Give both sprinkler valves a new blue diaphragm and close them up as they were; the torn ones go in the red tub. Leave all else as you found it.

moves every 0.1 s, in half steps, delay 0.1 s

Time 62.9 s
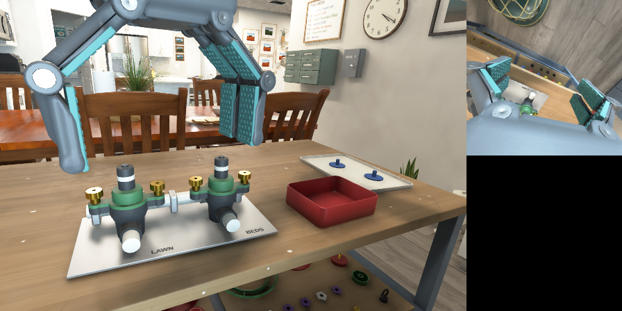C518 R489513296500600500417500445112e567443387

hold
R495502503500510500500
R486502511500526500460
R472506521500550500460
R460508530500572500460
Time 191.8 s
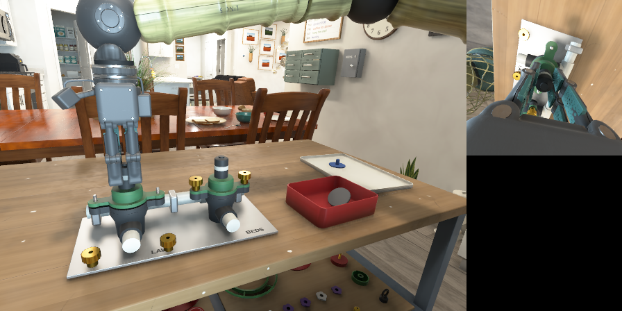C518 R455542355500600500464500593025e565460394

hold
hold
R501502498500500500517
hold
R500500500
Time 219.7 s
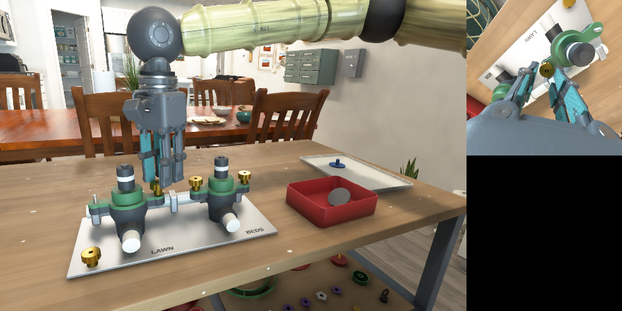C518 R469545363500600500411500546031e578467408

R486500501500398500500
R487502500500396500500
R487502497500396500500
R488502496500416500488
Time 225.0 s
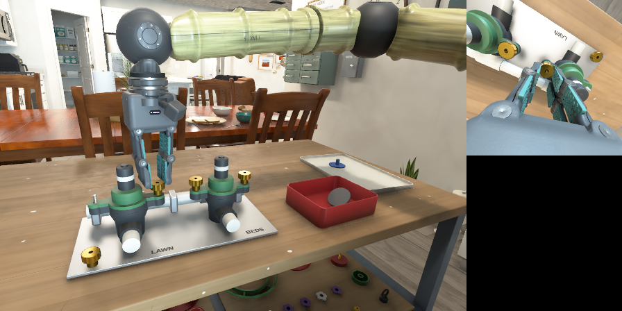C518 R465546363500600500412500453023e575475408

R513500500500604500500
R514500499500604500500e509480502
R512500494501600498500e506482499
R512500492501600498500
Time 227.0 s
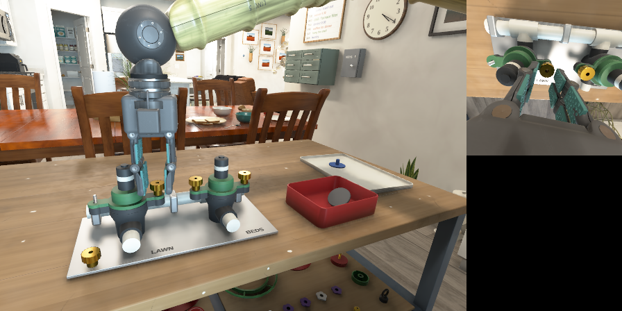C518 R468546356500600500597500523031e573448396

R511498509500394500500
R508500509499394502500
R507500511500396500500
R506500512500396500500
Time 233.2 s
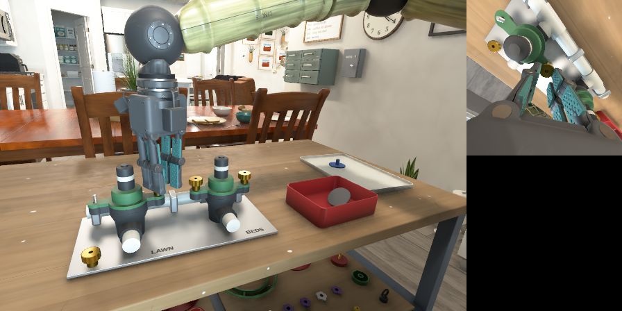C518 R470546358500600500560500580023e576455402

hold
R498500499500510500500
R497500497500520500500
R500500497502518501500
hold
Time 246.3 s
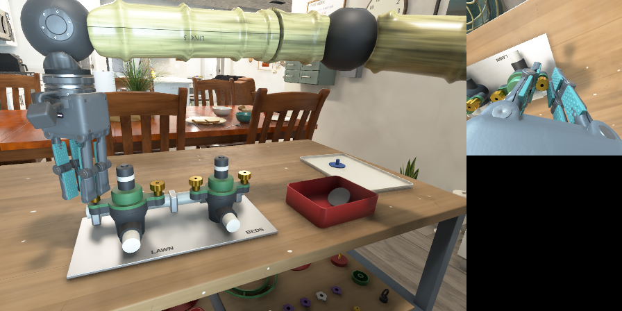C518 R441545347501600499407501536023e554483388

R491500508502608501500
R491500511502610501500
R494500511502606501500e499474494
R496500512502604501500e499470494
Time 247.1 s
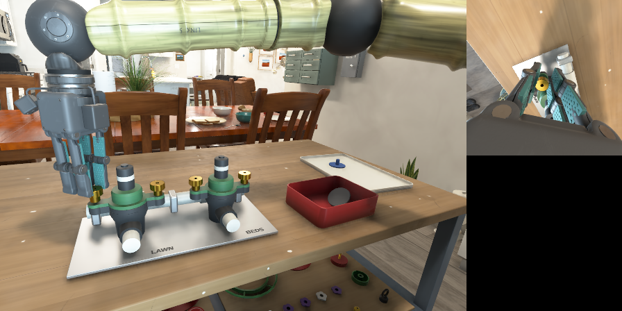C518 R439545352500600499537501593023e554476386

R508500509503604500500
R511500509501604498500
R512500507500602500510
R509500505501576498508
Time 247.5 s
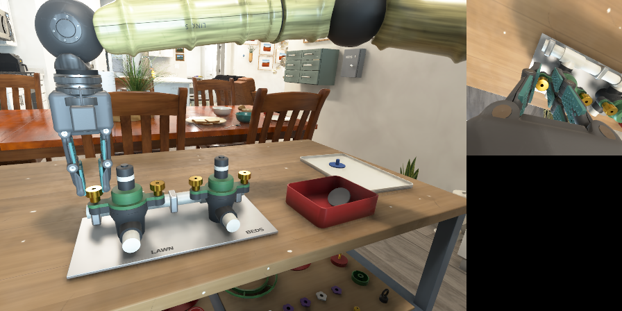C518 R441545354499600500591501540023e555472387

R504500501501536498500
R497498497500480500500e498534509
R493496497500428500500e496558512
R490498497500402500500e490548502
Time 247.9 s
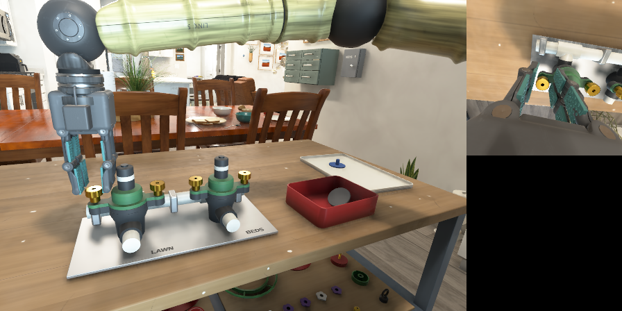C518 R442545354500600500595500531031e556472388

R489498491500396500500
R492500488500396500500
R493500489500396500500
R495500491500396500500
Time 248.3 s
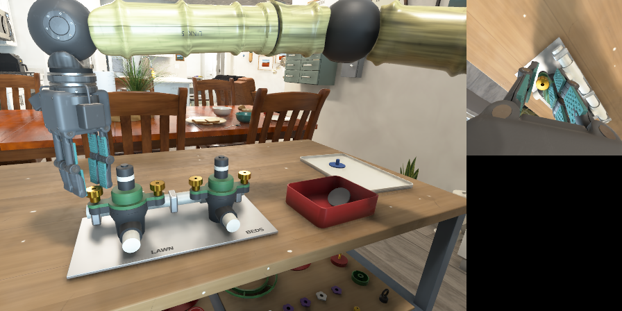C518 R439545352500600500547500588031e554480388

R499498486502396501500
R501500483499396502500
R503500487500396500500
R506502489500394500500
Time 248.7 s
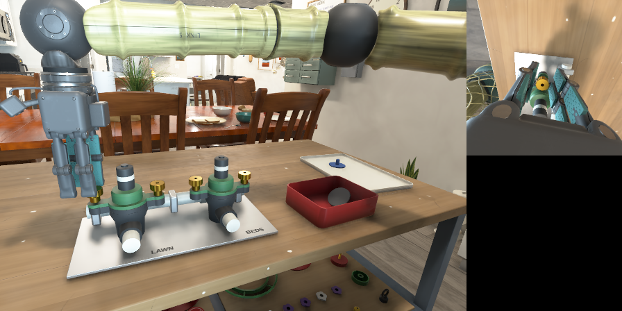C518 R439545349500600500471500596031e553482387

R507500488500392500500
R510498490500392500500
R512498494500392500500
R514500496500394500500
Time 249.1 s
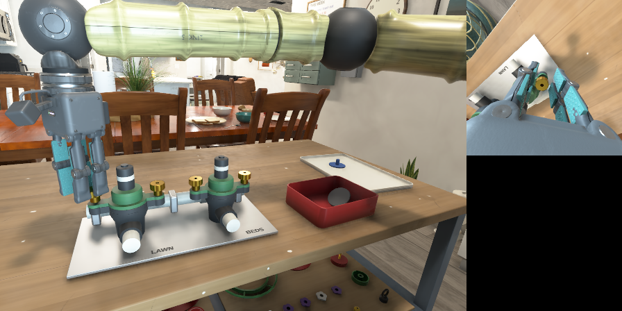C518 R441545347500600500411500545031e554483388

R514500499500396500500
R513500500498396499500
R513502503498396499500e508516512
R510504503500418500488e507516511
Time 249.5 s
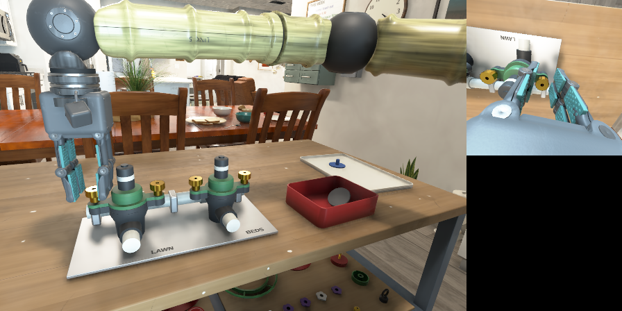C518 R444545347500600500405500469031e555485390

R506502502500456500500
R500500500500484500500
hold
hold
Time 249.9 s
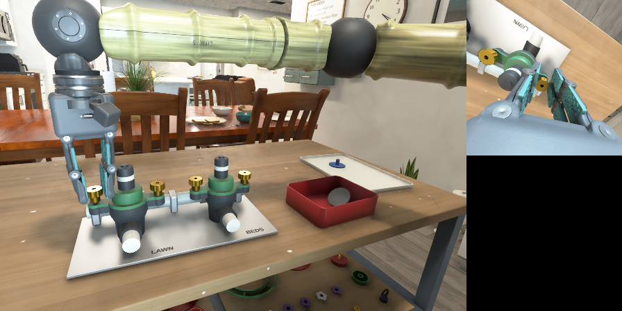C518 R445545347500600500418500442024e556487391

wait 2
R494500498500544500500
R491500495500586500500
R487500497500602500500
R487500500500604500500
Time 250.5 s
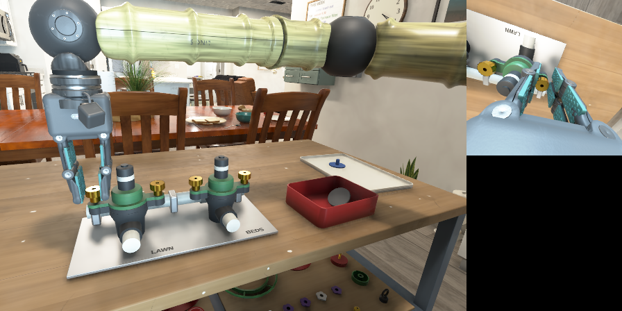C518 R444545347500600500404500470024e555486390

R486500501500606500500
R487500503500606500500
R488500506502608501500
R490500510502608501500
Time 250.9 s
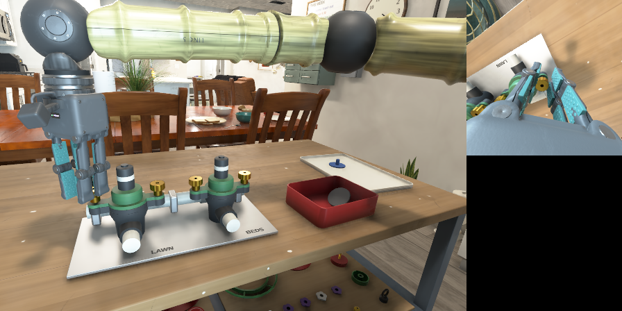C518 R441545347500600499412501547023e554484388

R491500511500608500500
R496500512500606500500
R497500513503604500500e503494500
R500500513503602500500
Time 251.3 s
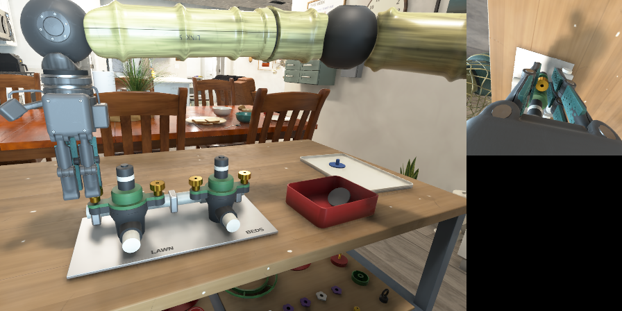C518 R439545349500600499473501596023e553482387

R503500513501604498500
R506500512500604500500e506470502
R507500511501604498500
R508500509501604498500
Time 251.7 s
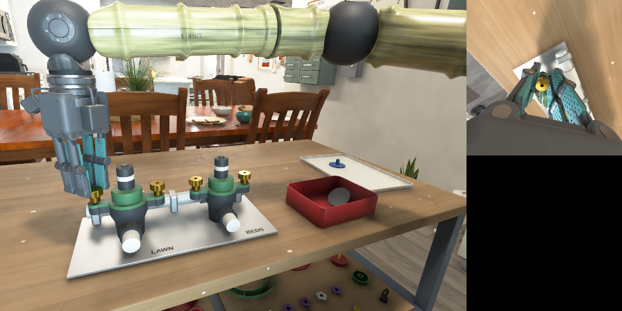C518 R439546352499600499548501588023e554479388

R511500509501604498500
R512498507501602498510
R507498503501570498508
R504498501501530498500
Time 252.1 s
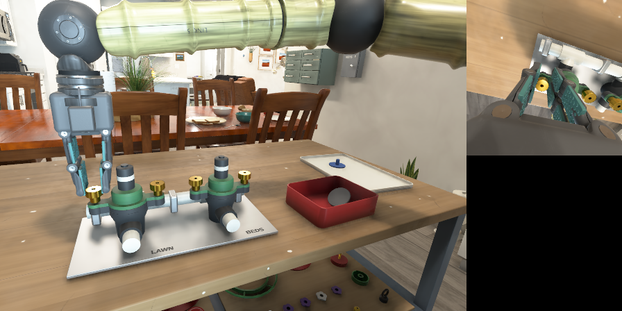C518 R441546354499600499595501530024e556475389

R498498496501474498500e497518500
R491496495500426500500
R489500494500402500500
R489498494502396501500
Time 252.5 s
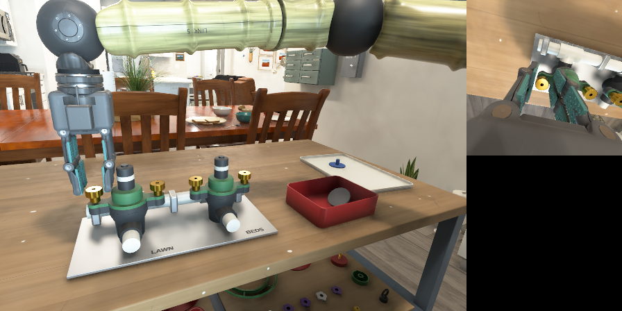C518 R441545354500600500591500542031e555477389

R490498490502396501500
R494500488500396500500
R497502487500396500500
R497500487500396500500
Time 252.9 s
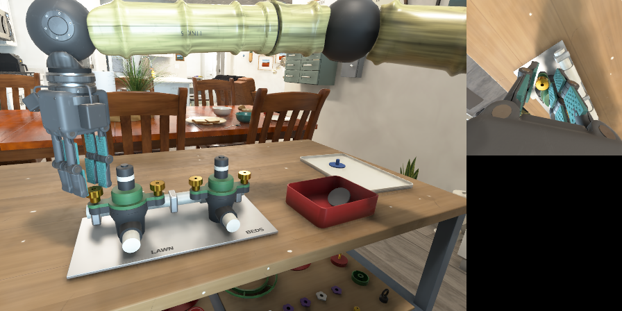C518 R439545352500600500536500593031e554480387

R501498486500396500500
R504498485500394500500
R507500488500394500500
R508500491500392500500
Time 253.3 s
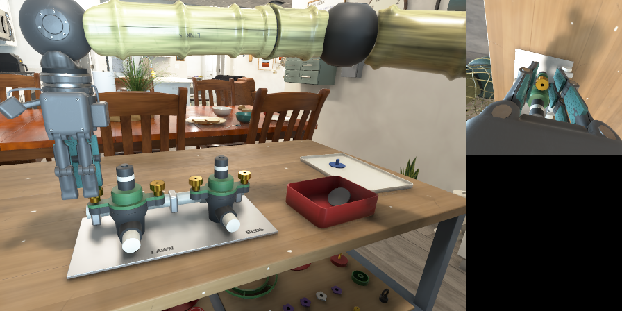C518 R439545349500600500460500592031e553482387

R509500492500392500500
R512500492498392499500
R514500496498394499500e507516511
R513500500500396500500
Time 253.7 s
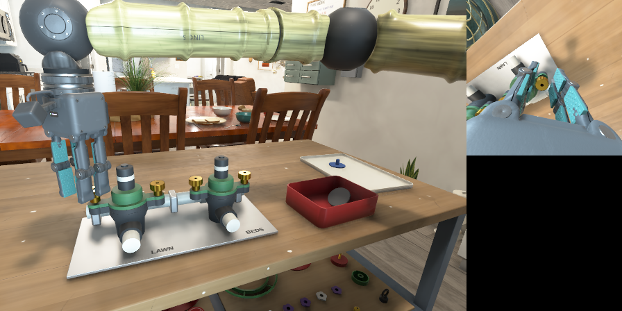C518 R441545347500600500406500534031e554483388

R513500503500396500500
R514502501500396500488
R509502502500422500500
R504502501500460500500
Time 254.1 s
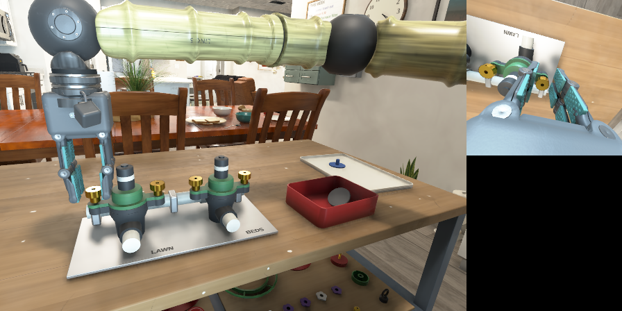C518 R444545347500600500409500458029e556486391

R497502500500514500500
R493502497500566500500
R488500496500596500500
R487502497500604500500
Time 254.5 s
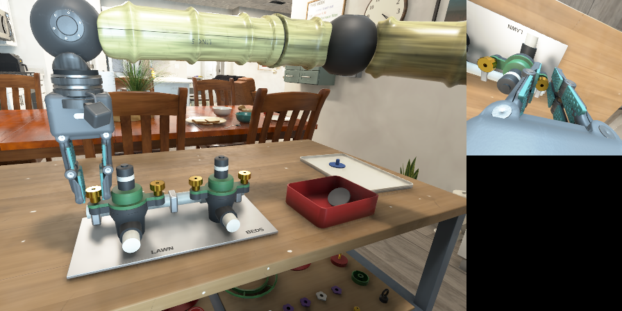C518 R444545347500600500407500463023e556485391

R487502500500604500500
R487502503500606500500e492502491
R488500506500608500500
R490500510500608500500
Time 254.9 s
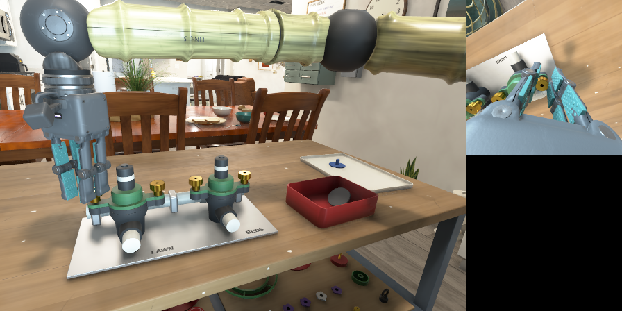C518 R441545347500600500408500539023e554484388

R491502511500608500500
R494502513502608501500
R497502513502606501500
R500502513500604500500
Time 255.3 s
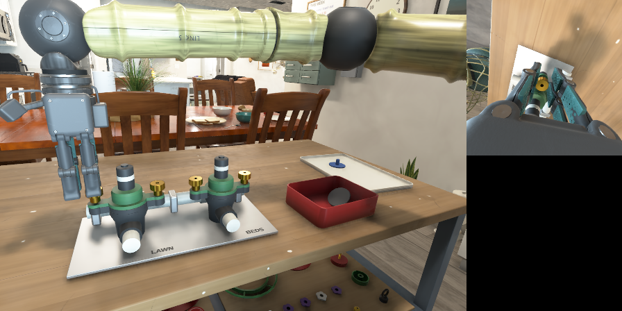C518 R439545349500600500465500594023e553483387

R503502513501602498500
R504502511501602498500e501478498
R507502511501604498500e506470499
R510500510503604500500e507474503
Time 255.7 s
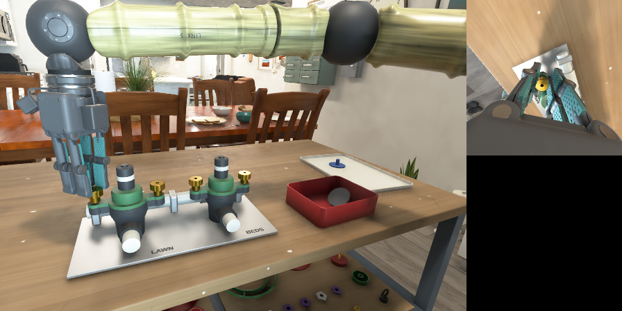C518 R439545352500600499540501591023e554480387

R511500509501604498500e509476505
R512500507501604498500e507478503
R510500503501586498510
R506500502501546498508
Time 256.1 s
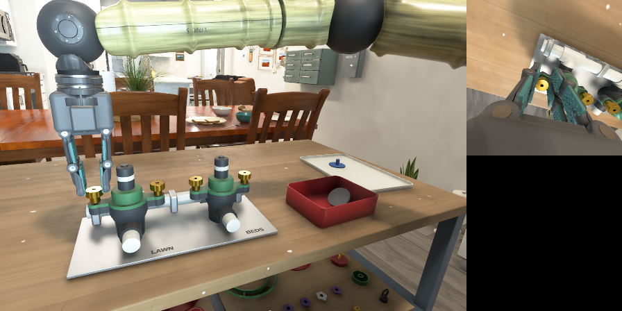C518 R441545354499600500593501536023e556475388

R500500500501498498500e499512502
R493498497500444500500e493526499
R489498494500408500500e491524495
R489496491500398500500
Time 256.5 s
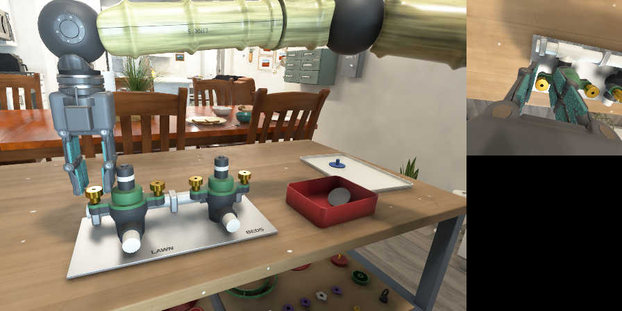C518 R441545354500600500594500535031e556476389

R492496491500396500500
R493500489500396500500
R494502488500396500500
R497500487500396500500
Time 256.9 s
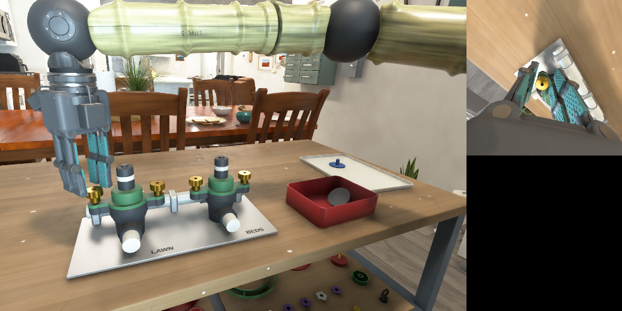C518 R439545352500600500543500590031e554480387

R500498487499396502500
R503498487499396502500
R506500487500396500500
R507500488500392500500
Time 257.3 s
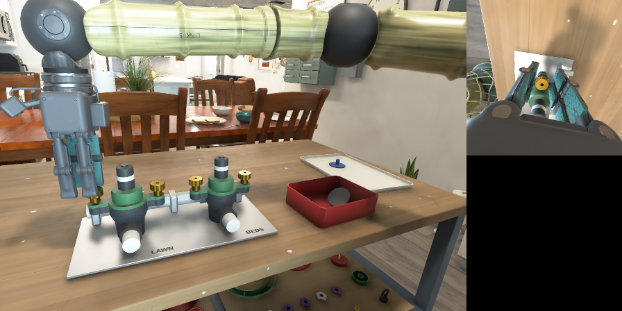C518 R439545349500600499467500595031e553482387

R509500489500392500500
R511500493500392500500
R514500496500392500500
R514500499499394502500
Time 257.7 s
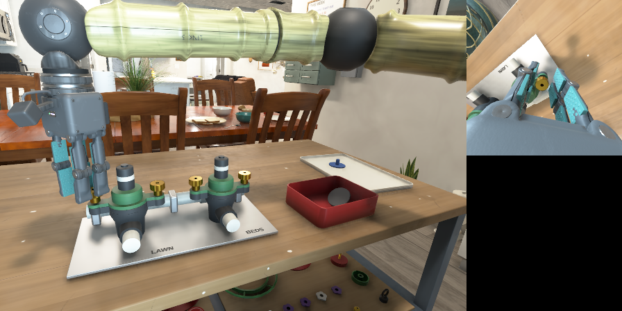C518 R441545347500600500409500542031e554484388

R513500500499396502500
R513502503500396500500
R512502502501408498488
R507502501500446500500
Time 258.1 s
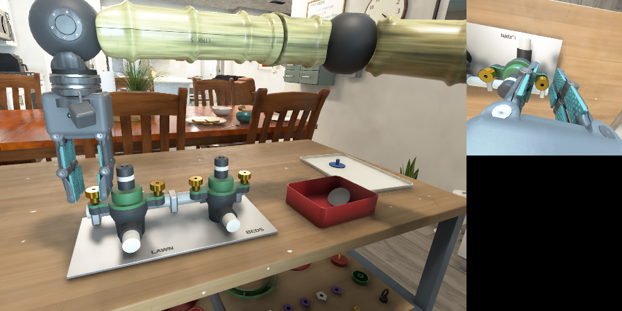C518 R444545347500600500406500465031e556485391

R502500501500478500500
hold
R500500500
hold
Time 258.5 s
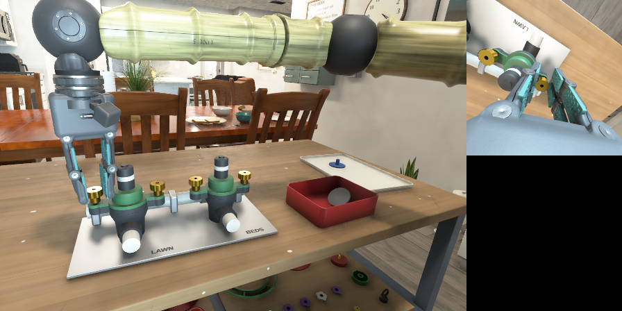C518 R445545347500600500418500442025e556486391

hold
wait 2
R494500498500544500500e494508495
R490500497500586500500
R487500497500602500500
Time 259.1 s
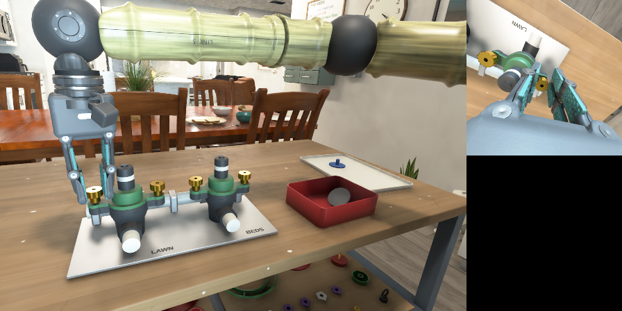C518 R444545347500600500412500453025e556486391

R487500500500604500500
R487500503500606500500
R488500506500606500500
R488500508500608500500
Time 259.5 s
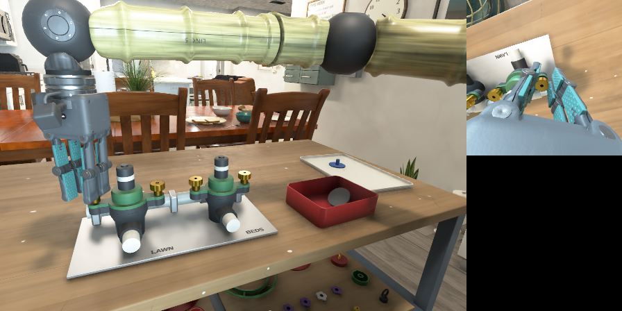C518 R442545347500600499404500528025e554485389

R491500511501608498500
R493500512501608498500
R496500512501606498500
R499500514502604501500
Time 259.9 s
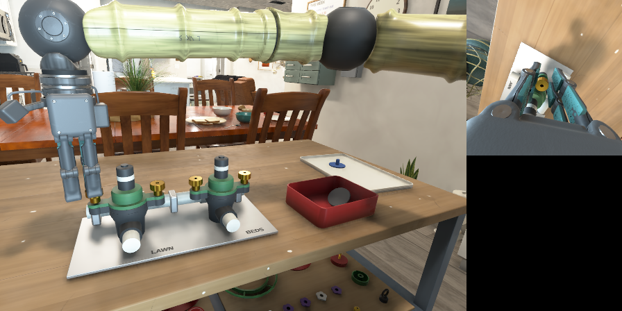C518 R439545349500600499454501589025e553483387

R501500514503604500500
R504500514501604498500
R506500512501604498500e506474499
R508500512501604498500e509472502
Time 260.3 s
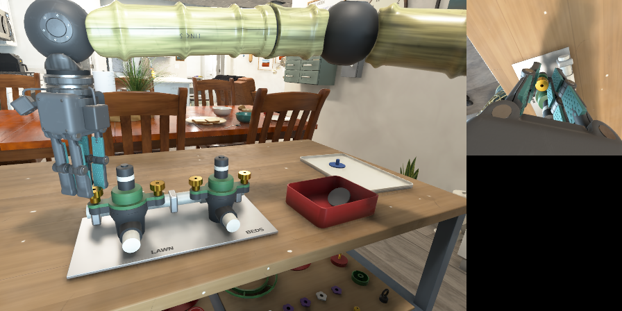C518 R439545351500600500530500595025e554480387

R511500509501602498500
R512500507501602498500
R513500506501600498510
R510500503501572498506
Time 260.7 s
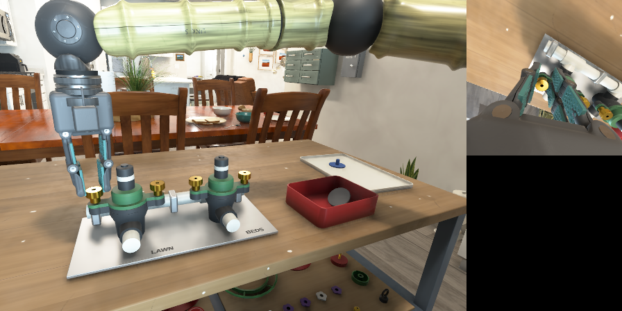C518 R441546354499600500588501548025e555475388

R504500501501532498500
R497498497501476498500e496518499
R489496494500426500500
R488498493500400500500
